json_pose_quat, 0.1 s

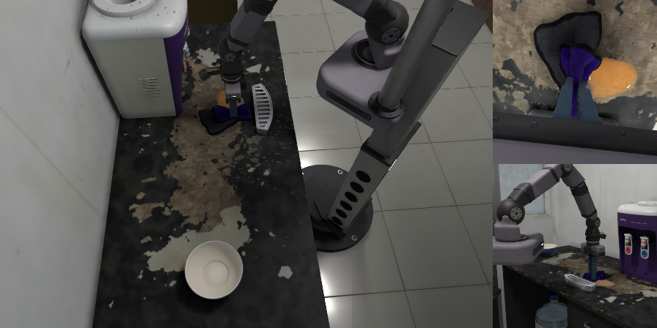R 363 279 20, -1 0 -100, 71 -71 -1, 9. Camera -180 844 989, 33 -39 -86, -76 -65 0
{"arm": {"position": [0.363, 0.279, 0.020], "rotation": [0.002, -0.923, -0.384, 0.002], "gripper": 0.009}}

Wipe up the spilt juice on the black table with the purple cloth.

{"arm": {"position": [0.380, 0.260, 0.017], "rotation": [0.001, -0.924, -0.382, 0.004], "gripper": 0.004}}
